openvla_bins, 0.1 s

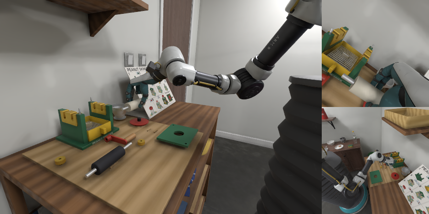R -101 -17 609, -22 90 38, -86 -36 35, 30, tips 15 25 124, 23 70 125, 6 70 125, -10 41 57, -22 41 52. Base. Camera 303, 2 -96 -29

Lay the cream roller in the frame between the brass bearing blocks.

113 121 124 129 127 131 39 128 128 128 128 128 128 128 128 128 128 128 128 128 128 128 128 128 128
